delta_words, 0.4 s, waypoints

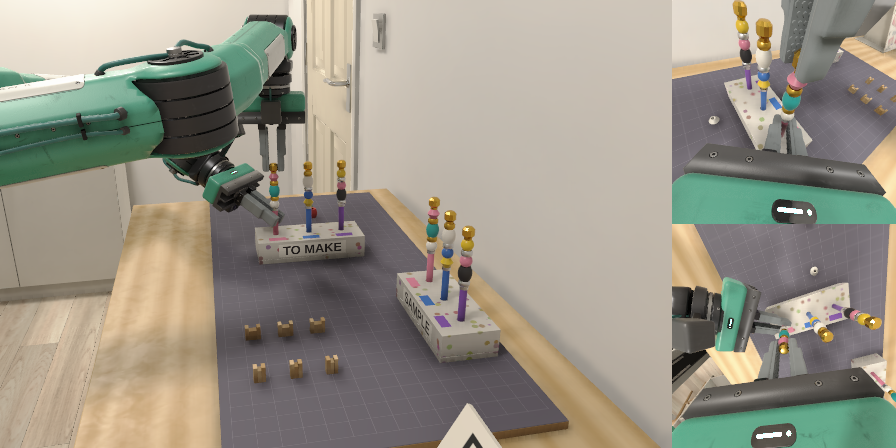R -107 268 1011, 0 100 0, 100 0 8, 14. L -109 366 1011, 79 47 -40, -45 1 -89, 9. Base. Camera 450, 0 35 94, 100 0 0

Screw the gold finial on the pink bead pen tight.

R right 1 down 1 ccw 7 open 15 L right 0 tipaway 0 close 9 B500500500
